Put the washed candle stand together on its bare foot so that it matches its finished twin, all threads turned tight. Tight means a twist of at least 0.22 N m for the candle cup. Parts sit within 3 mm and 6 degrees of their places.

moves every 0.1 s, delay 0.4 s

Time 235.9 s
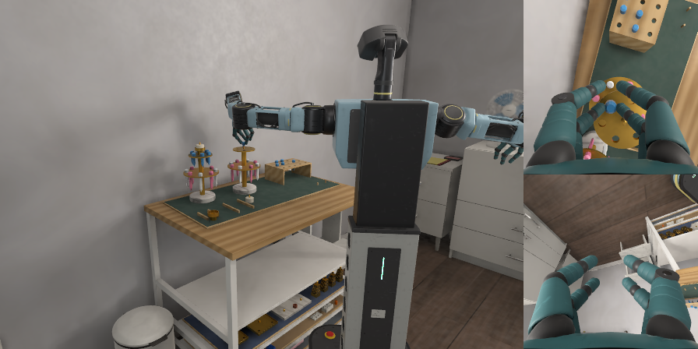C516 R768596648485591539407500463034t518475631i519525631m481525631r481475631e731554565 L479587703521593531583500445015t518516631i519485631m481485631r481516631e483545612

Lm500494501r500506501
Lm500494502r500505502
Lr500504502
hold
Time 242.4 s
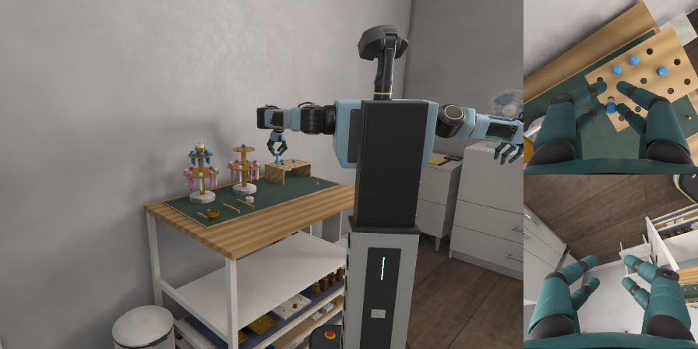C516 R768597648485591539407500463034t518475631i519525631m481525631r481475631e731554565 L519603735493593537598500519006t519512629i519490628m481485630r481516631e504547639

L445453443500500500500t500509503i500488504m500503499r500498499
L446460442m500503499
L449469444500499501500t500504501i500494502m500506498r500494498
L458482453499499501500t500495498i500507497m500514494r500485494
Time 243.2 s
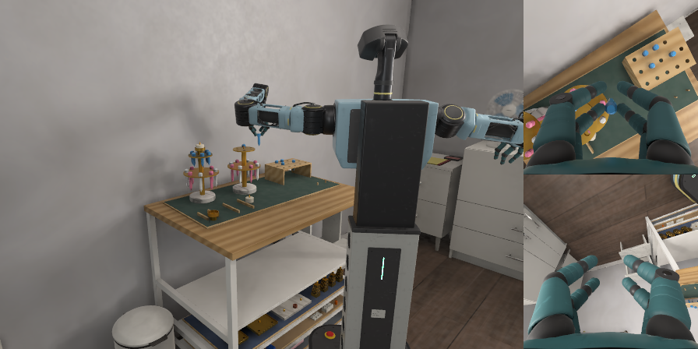C516 R768596648485591539407500463034t518475631i519525631m481525631r481475631e731554565 L489574705494592538598499519011t519515629i519488628m481485630r481516630e483542611

Lt500501500i500499500m500516493r500484493
L499500498t500507503i500490504m500506498r500494498
Lt500509503i500487504m500503499r500498499
Lt500505502i500492503m500506498r500494498
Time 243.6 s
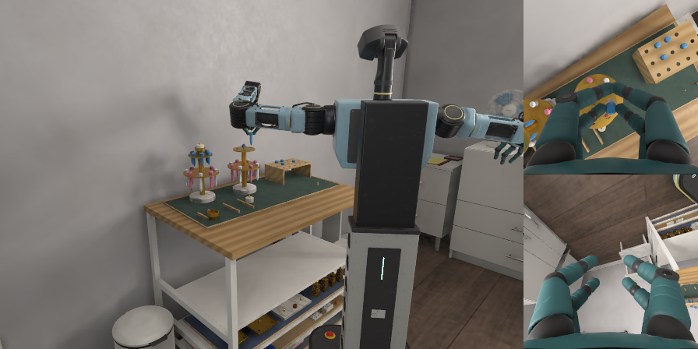C516 R768596648485591539407500463034t518475631i519525631m481525631r481475631e731554565 L485573700493593537598499519000t519508627i519497625m481486630r481515630e481542606

Lt500496498i500505497m500515494r500485494
Lt500487494i500518491m500524488r500475488
Lt500484493i500523488m500529484r500470484
Lt500490496i500516492m500528485r500472485
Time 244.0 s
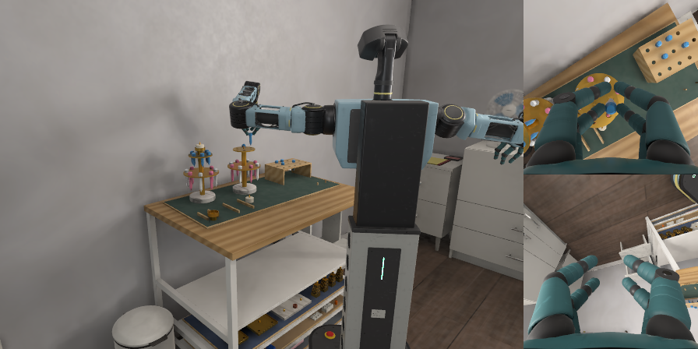C516 R768596648485591539407500463034t518475631i519525631m481525631r481475631e731554565 L485573700493593537598499520010t519515629i519488628m481485630r481516630e481542606

L500501499500500501500t500497499i500506498m500522490r500478490
L500505499t500503502i500496502m500513495r500488495
L501509499t500510503i500487504m500503499r500498499
L500512499t500509503i500487504m500503499
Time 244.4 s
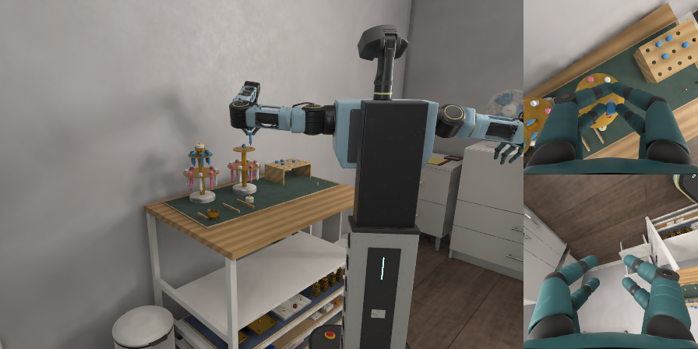C516 R768596648485591539407500463034t518475631i519525631m481525631r481475631e731554565 L485573700493593537598499520000t519508626i519497624m481485630r481515630e481542606

L500514499t500503501i500495502m500508497r500492497
L500514499t500493497i500509496m500517493r500482493
L500514499500500500500t500484493i500522489m500528486r500472486
L499515499t500483492i500524486m500531482r500468482
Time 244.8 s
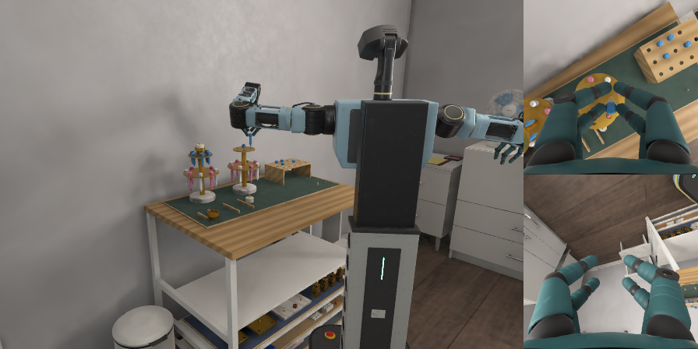C516 R768597648485591539407500463034t518475631i519525631m481525631r481475631e731554565 L485576700492593537598500520011t519515629i519488628m481485631r481517630e481542606

L499516499t500490495i500515491m500529483r500471484
L499517499t500496499i500507497m500524488r500476489
L500517498t500502501i500498501m500515494r500485494
L500517498t500509504i500489505m500505499r500495499
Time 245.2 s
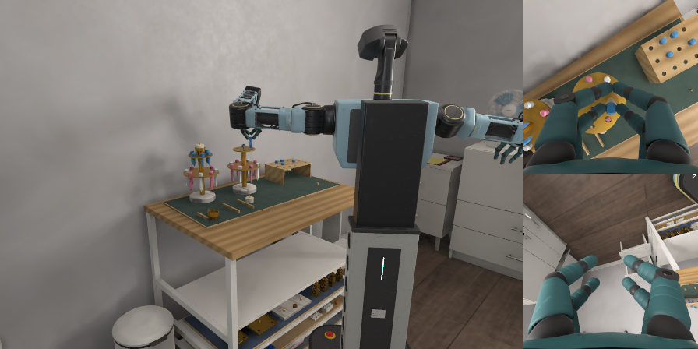C516 R768596648485591539407500463034t518475631i519525631m481525631r481475631e731554565 L485580700492593537598500520000t519508626i519497624m481486630r481515630e481543605

L500515498t500510503i500487505m500502499r500498499
L500510499t500510503i500486505m500499500r500501500
Lt500510502i500487503m500494500r500506500
Lt500509501i500488501m500491500r500508500
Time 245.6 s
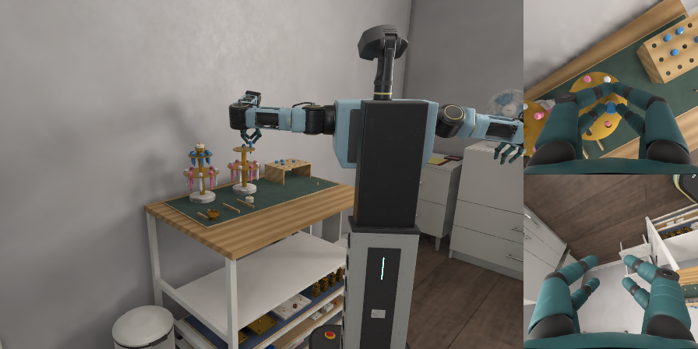C516 R768596648485591539407500463034t518475631i519525631m481525631r481475631e731554565 L485586700492593536598501520004t519512629i519492627m481485631r481516631e480544604

Li500492501r500508500
Lt500503500r500505500
hold
Lt500499500
